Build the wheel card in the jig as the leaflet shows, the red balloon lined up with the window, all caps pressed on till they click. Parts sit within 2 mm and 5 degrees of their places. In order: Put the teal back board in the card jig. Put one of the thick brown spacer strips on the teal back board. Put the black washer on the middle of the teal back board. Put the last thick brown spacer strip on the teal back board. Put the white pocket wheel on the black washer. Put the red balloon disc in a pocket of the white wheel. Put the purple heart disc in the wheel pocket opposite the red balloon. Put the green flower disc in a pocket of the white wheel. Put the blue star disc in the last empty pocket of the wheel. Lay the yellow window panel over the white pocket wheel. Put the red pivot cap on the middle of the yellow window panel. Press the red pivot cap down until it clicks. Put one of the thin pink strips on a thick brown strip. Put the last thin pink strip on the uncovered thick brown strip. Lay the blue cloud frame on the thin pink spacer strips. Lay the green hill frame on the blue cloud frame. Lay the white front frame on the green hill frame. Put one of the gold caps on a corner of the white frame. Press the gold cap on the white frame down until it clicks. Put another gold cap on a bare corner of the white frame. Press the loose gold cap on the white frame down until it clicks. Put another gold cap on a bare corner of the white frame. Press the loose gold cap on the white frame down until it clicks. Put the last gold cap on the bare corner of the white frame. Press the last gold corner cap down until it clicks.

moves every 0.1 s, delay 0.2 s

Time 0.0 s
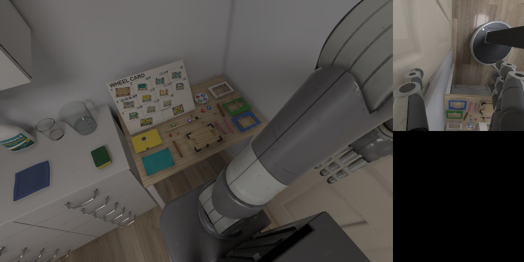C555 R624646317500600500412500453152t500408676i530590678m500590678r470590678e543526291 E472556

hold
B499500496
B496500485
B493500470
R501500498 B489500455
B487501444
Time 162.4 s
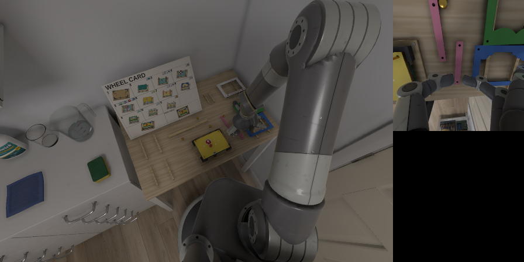C562 R552707358508600503593491536015t500479658i530622659m500518660r470621660e547547317 E520562

R500505503500501500500
R500510505
R500512504
R500510502
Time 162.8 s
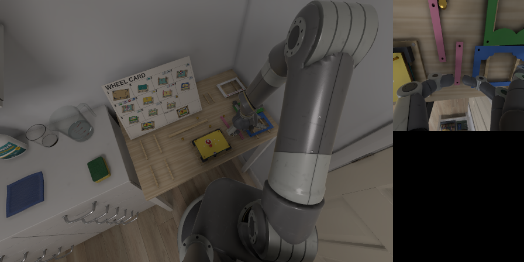C562 R552709359508600503593491536015t500479658i530622659m500518660r470621660e546549319 E520562

R500506499
hold
hold
hold
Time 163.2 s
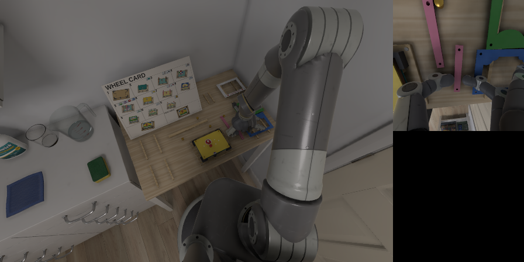C562 R552712359508600503593491536015t500479658i530622659m500518660r470621660e546552320 E520562

R500500500t500505500i500502498m500495500r500504496
R500501500
Rt500505500m500495500
Rt500504500i500503497m500495500r500504496
Rt500499500m500499500
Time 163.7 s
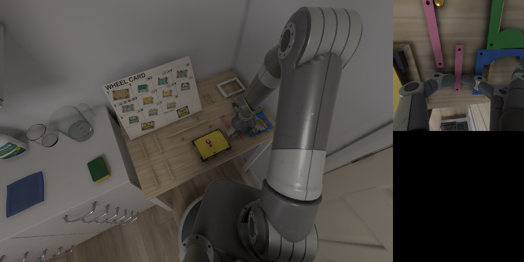C562 R552713359508600503593491536006t500484658i530621660m500514661r470620661e546552321 E520562

Rt500500499i500502498m500497498r500503498
Ri500500499r500501499
Rt500502499i500499501m500496498r500499500
R500498500r500497502
R500495500i500501499m500497499r500495504
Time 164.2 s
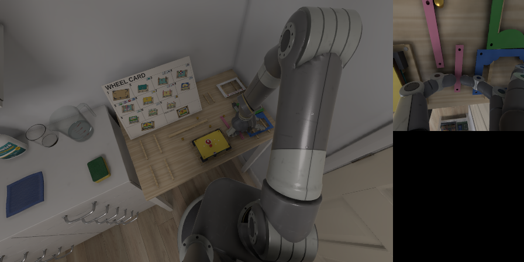C562 R552713359508600503593491536006t500483658i530618662m500513660r470621660e546552321 E520562

R500489500r500494504
R498483499
R493474495i500498501r500497503
R486468491500499500500i500497502r500499501
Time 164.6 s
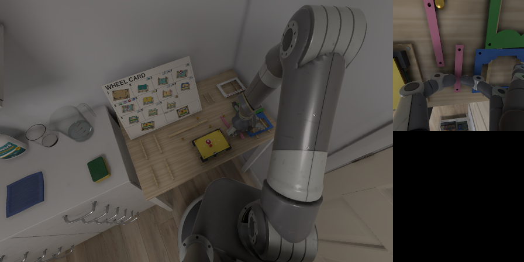C562 R552709359508600503593491536006t500483658i530618663m500513661r470615664e546548317 E520562

R473474482500497500500i500496503
R463485476500495500500i500496503r500500499e480484481
R462494476499495499500i500497502r500499500e479490487
R468499479499496500500e480495492
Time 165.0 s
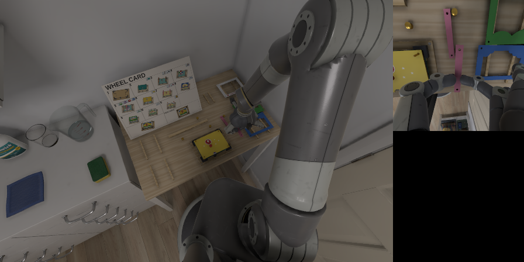C562 R542698353508600504592491538006t500483658i530615665m500513661r470613666e540539307 E520562

R478504485e484500498
R487507492500499500500e490503503
R494506496e496503503
Re500501501
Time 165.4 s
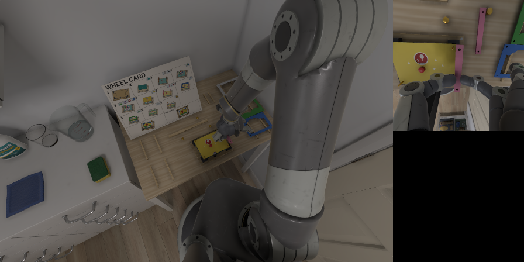C562 R530698345508600504590491543006t500483658i530613666m500513661r470612666e532538306 E520562

hold
hold
R501502500500499500500
R501505500
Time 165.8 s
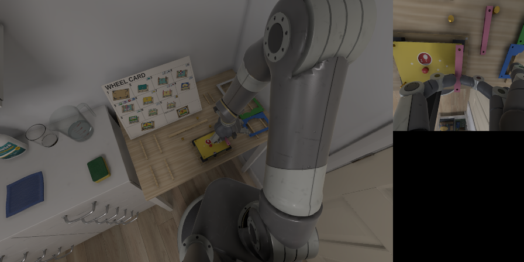C562 R529699345508600504590491543006t500483658i530613666m500513661r470612666e532538306 E520562

R500507499
R500507500
R500507500
R500508500
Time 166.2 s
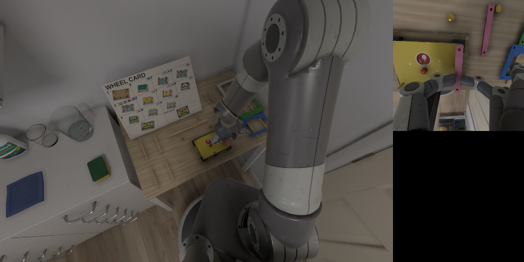C562 R529701345508600504589491544006t500483658i530613666m500513661r470612666e531540308 E520562

R500508500
R500507500
R500504500
hold
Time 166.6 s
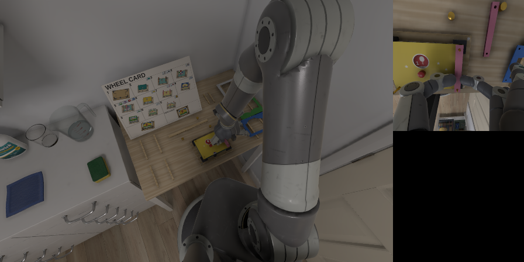C562 R529704345508600504589491544006t500483658i530613666m500513661r470612666e530542311 E520562

R500500500
hold
Rm500497499
Rt500501500m500499500
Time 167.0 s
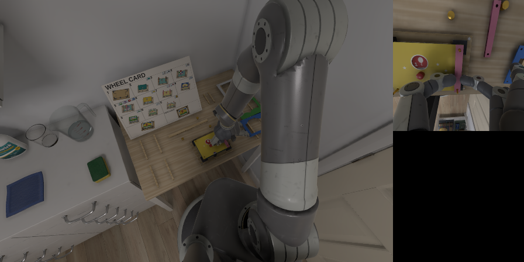C562 R529705345508600504589491544006t500483658i530613666m500513661r470612666e530542311 E520562

R500501500t500499500m500501500
Rt500497500m500502500
R500499500t500496500m500504500
R500496500t500496500m500504500
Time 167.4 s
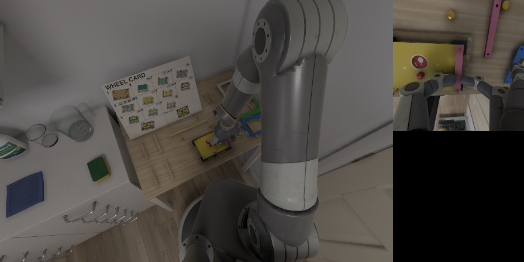C562 R529705345508600504589491544007t500483658i530613666m500513661r470612666e529543311 E520562

R500493500t500498500i500505496m500504500r500505496
R501486502i500508494r500509494
R502481507i500509493r500509494
R504484524500499499500i500508494m500500499r500507495
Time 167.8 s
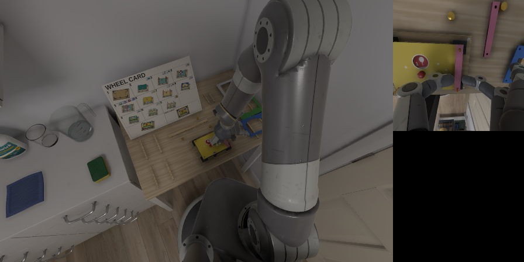C562 R529703345508600504589491544014t500479658i530615665m500518661r470614665e531540308 E520562

R505492541500499498500r500503497
R506499552501499498500i500503498r500502498
R506504552501498498500r500502498
R505511542501498498500r500505496
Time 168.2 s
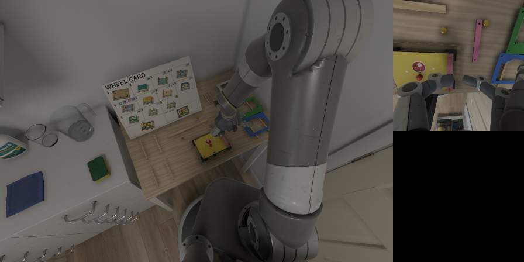C562 R532697361510599505588488545015t500479658i530625657m500518660r470621660e535542311 E520562

R503518531i500501499
R502521518r500503497
R501518507
R500510501502500500500
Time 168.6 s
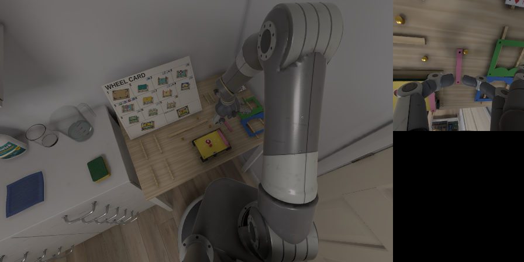C562 R533703375512599505587487547015t500479658i530623658m500518660r470625657e535552320 E520562

Ri500502498
hold
hold
R501505500
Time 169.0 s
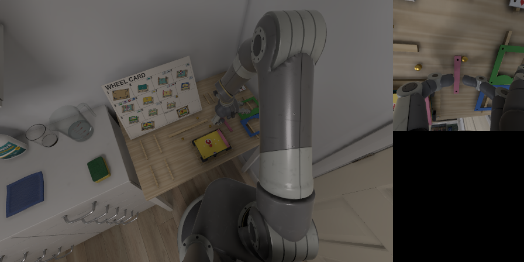C562 R533707376512599507587486547015t500479658i530623658m500518660r470625656e534553322 E520562

R501510500
R500512500
R500510500
R500506500
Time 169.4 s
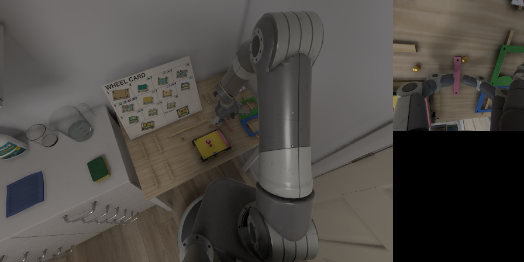C562 R533710376512599507587486547015t500479658i530623659m500518660r470625656e533556324 E520562

hold
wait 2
R500501499t500505499i500502498m500495500
hold
Rt500505500
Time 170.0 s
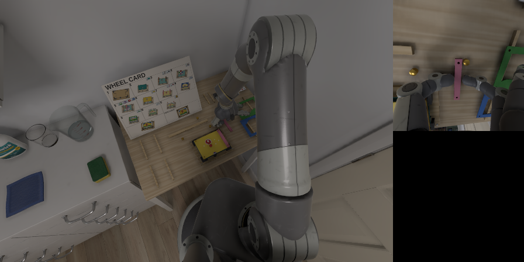C562 R533712376512599507587486546015t500479658i530623659m500518660r470625656e532557325 E520562

Rt500504500m500495500
Rt500499500m500499500
Rt500500499i500501499m500497498r500497503
Ri500499501r500493506
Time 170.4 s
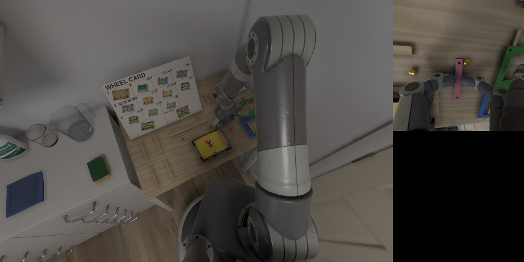C562 R533712376512599507587486546006t500484658i530622660m500514661r470625656e532557325 E520562

Rt500502499i500498501m500497498
R500499500i500498501m500497499
R500496500i500498501r500495504
R500489500i500495504r500495504
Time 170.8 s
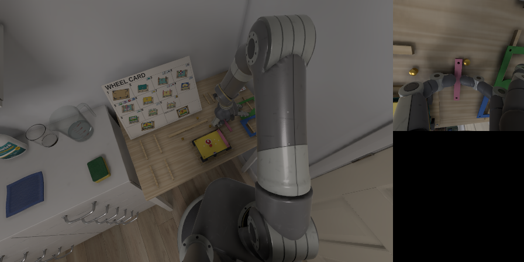C562 R533712376512599507587486546006t500483658i530619662m500513660r470619662e532557325 E520562

R499482498i500495504
R494474493
R487469485e498476478
R475473472e490475475
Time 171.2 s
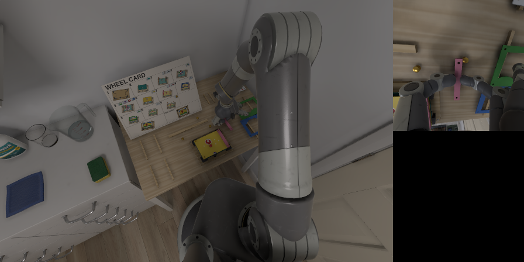C562 R533706375512599507587486546006t500483658i530615665m500513660r470614665e533551320 E520562

R465481462499501499500e480478474
R460490457
R459497455500501500500
R461500456500501500500
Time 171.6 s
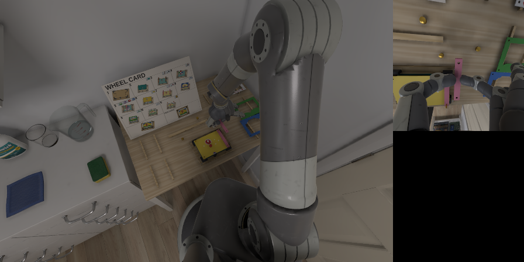C562 R518696359513599507588485546006t500483658i530614666m500513660r470614666e525541308 E520562

R464501459499501500500
R469501465499501500500
R475501472
R484506481
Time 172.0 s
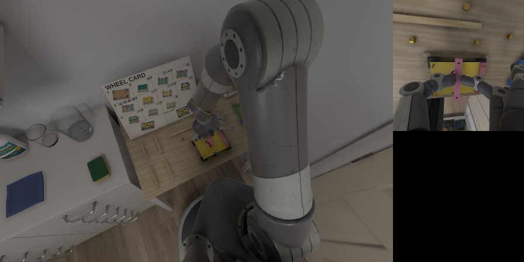C562 R504696343513599507588485544006t500483658i530614666m500513660r470614666e513538299 E520562

R491510490
R496507496
R499502499
hold
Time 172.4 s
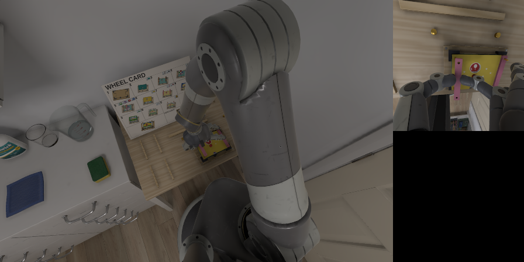C562 R497699336513599506589485544006t500483658i530614666m500513660r470614666e508539298 E520562

hold
R500502500
R500505500500500501500
R500507500
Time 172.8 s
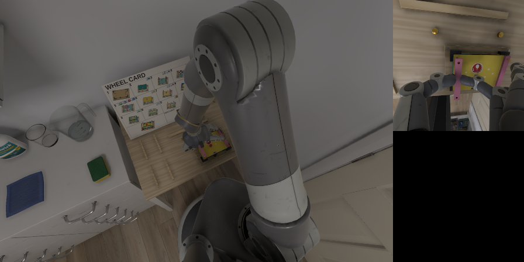C562 R497699336513599506589486544006t500483658i530614666m500513660r470614666e507539298 E520562

R500508500
R500507500501500500500
R500507500
R501508499
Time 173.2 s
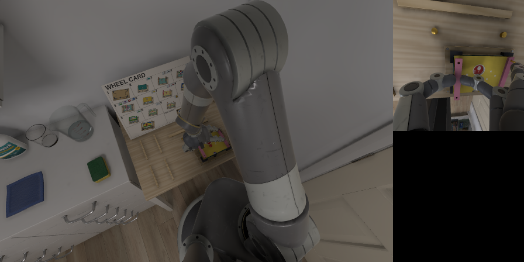C562 R497702336512599507589486544006t500483658i530614666m500513660r470614666e505541300 E520562

R501508500
hold
hold
hold
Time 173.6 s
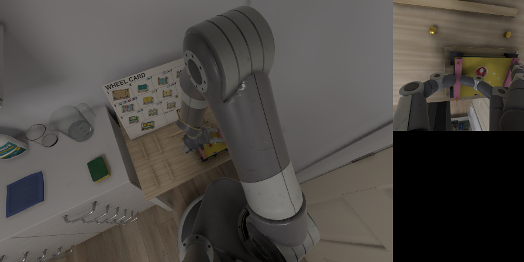C562 R497705336512599507589486544006t500483658i530614666m500513660r470614666e503543301 E520562

R500501500m500498499
Rt500501500m500499500
Rt500499500m500501500
R500499500t500497500m500502500
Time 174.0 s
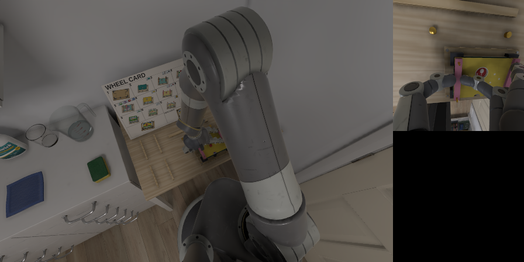C562 R497705336512599507589486544006t500483658i530614666m500513660r470614666e503544302 E520562

R500497500t500496500m500504500
R501493500t500496500i500503497m500506500r500503497
R503486500500499500500i500507495r500507494
R508481502499497500500i500509493m500503500r500509493
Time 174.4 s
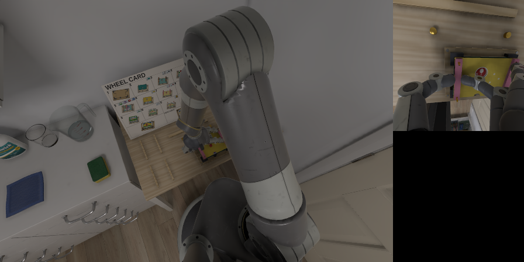C562 R497704336512599507589486544013t500480658i530614665m500516661r470614666e504542301 E520562

R524486507498490500500i500507494r500508494
R539495513498483501500i500503497
R547499515498478501500i500504496r500502498
R548499514498476501500i500505496
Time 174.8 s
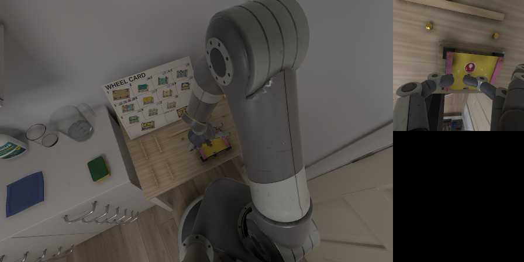C562 R507698339511599507581487557017t500479658i530620661m500519661r470624658e516538301 E520562

R547499513498475501500
R546500513498475500500i500505496r500503498e538500508
R544500514499475500500i500502498e533501505
R542500513499475501500r500502498e535502503
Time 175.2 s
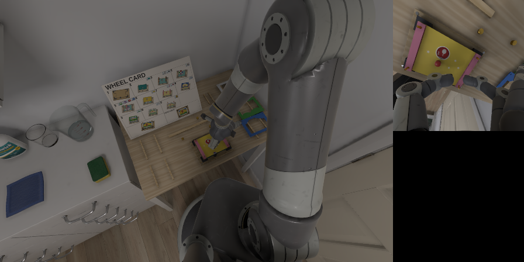C562 R528698345507600507554490584017t500478658i530624658m500519661r470623659e534537305 E520562

R543500512499475501500i500501499e536503502
R543500513499475500500e537504501
R542500513500475500500e537505500
R542499513500475501500e538505498
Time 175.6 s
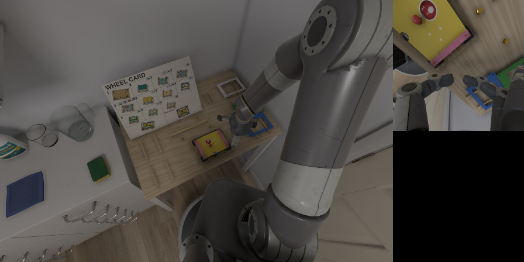C562 R547698351503600508518492598017t500478658i530623659m500519661r470625657e551539306 E520562

R543499513500476501500e542507496
R545500513500477500500e547510493
R546501513501478500500e547513491
R540507512501482500500
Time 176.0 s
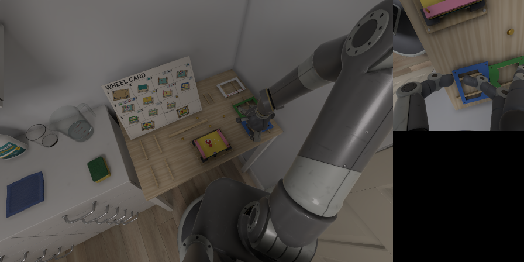C562 R568698357499600508476492597017t500478658i530623658m500519661r470625657e570542304 E520562

R530514509501487500500
R517518506500492500500
R506517503
R501509500
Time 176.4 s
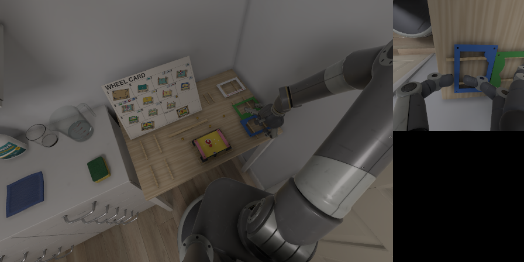C562 R580704360496600507460492591017t500478658i530623658m500519661r470625657e584550304 E520562

R500502499
hold
R500500500
R500501501
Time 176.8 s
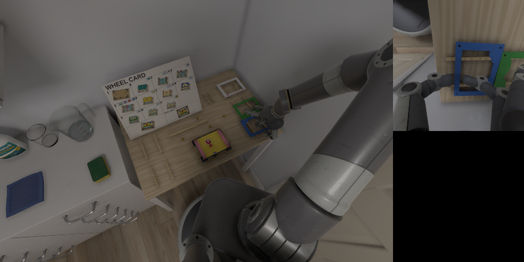C562 R580706360497600508460492591017t500478658i530623658m500519661r470625657e584551306 E520562

R501505501
R502510500
R501512500
R500510500
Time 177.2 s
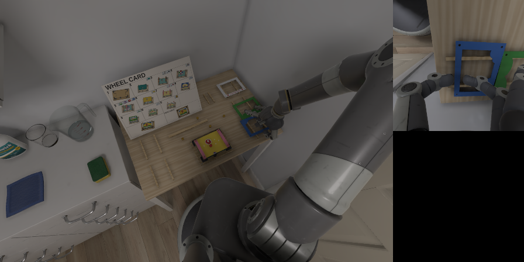C562 R580708361497600508460492591017t500478658i530623658m500519661r470625657e584553307 E520562

R500505500501500500500
hold
hold
R500500500
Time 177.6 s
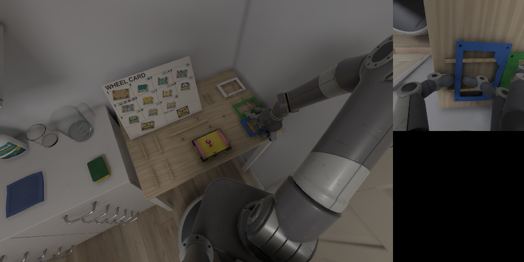C562 R580711361497600508460491591017t500478658i530623658m500519661r470625657e585555309 E520562

Rt500504500m500495500
R500501500t500505500
R500502501m500494500
Rt500504500m500494499
R500500500t500503500m500494499
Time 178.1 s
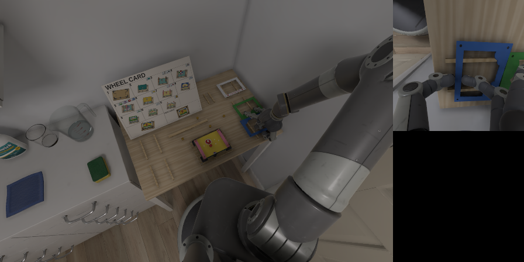C562 R580711361497600508460491591009t500482658i530623658m500515661r470625657e585555309 E520562

Rt500501500m500498500
Rt500500499i500500499m500498498r500498502
Ri500498502r500494505
Ri500497502
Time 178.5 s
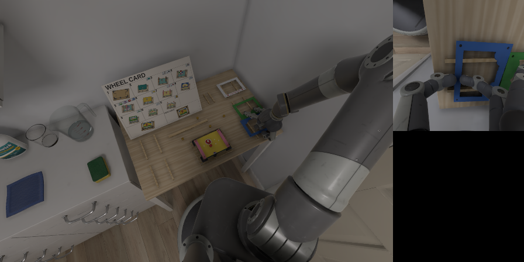C562 R580711361497600508460491591006t500483658i530623659m500513661r470624657e585555309 E520562

R500498500t500502499i500498501m500497499r500495504
R500495500i500499501r500495504
R500489500r500495504
R498482499r500495504
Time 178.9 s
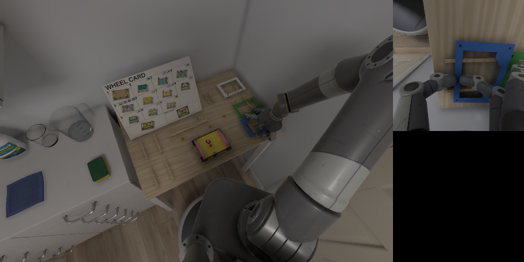C562 R580711361497600508460491591005t500483657i530615665m500512660r470618662e585554309 E520562

R490474494
R479471489
R465476482
R452485477499499500500
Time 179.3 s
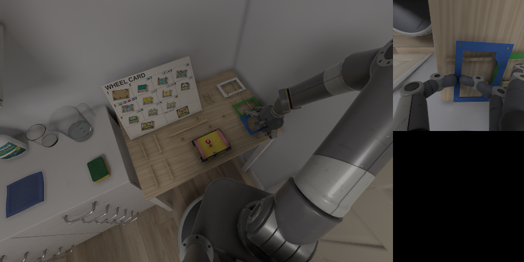C562 R574699357497600509460491591005t500484658i530618663m500512660r470613666e580546302 E520562

R446494474499498500500
R444499472
R445500472500499500500
R447500473
